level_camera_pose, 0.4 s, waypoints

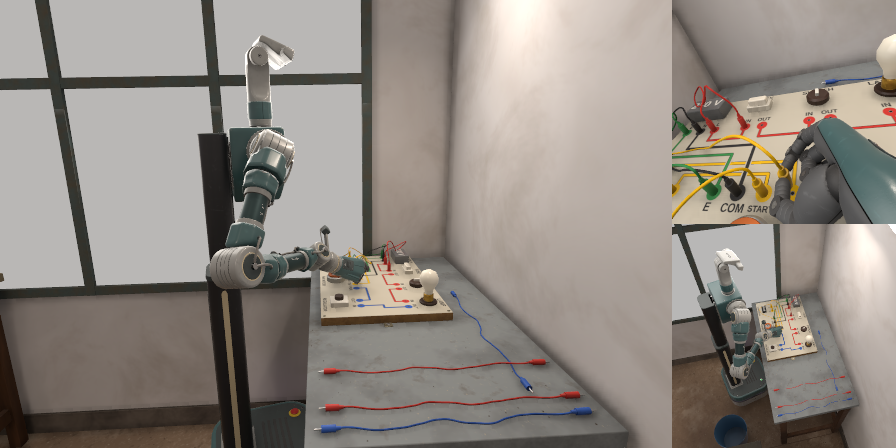R 56 460 1269, 10 63 77, 99 -1 -12, 1, tips 17 35 106, 19 58 108, 7 45 62, -11 43 56, -22 42 51. Base. Camera 1323, 0 22 98, 100 2 0
R514615567510563577599499488001t500500500i500500500m500500500r500500500l500500500 B500500500

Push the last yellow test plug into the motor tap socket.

R514616567511563577599499487000t501510494i501491496l501500500
